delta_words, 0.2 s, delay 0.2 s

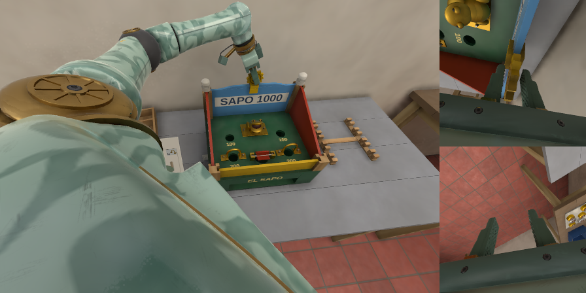R 650 318 -88, 42 90 14, 13 -22 97, 48. L 135 397 601, 41 91 5, -11 0 99, 25. Base. Head 51 54. Camera 681, 0 81 58, 100 0 0

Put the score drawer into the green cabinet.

R right 0 L left 5 up 15 near 1 tipaway 0 B500500500
